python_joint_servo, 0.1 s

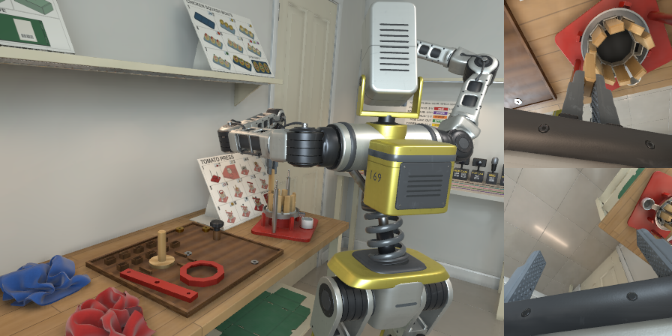R joints -22 142 53 84 -42 108 -144, 378 -244 518, 0 0 -100, 0 100 0, 110. L joints 86 29 -75 79 -96 103 60, 516 148 240, -1 1 -100, 18 -98 -1, 11. Torso joints 468. Base. Camera -788 583 522, 95 -26 -20, -26 -97 4
right.servo_j([-0.379, 2.481, 0.920, 1.468, -0.737, 1.879, -2.511])
right.gripper.move(0.110)
left.servo_j([1.507, 0.498, -1.312, 1.382, -1.669, 1.796, 1.049])
left.gripper.move(0.011)
torso.move(0.468)
base.move(0.000, 0.000, 0.000)

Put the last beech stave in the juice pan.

right.servo_j([-0.378, 2.486, 0.922, 1.454, -0.734, 1.888, -2.515])
left.servo_j([1.547, 0.307, -1.338, 1.183, -1.677, 1.772, 1.149])
left.gripper.move(0.000)
torso.move(0.465)
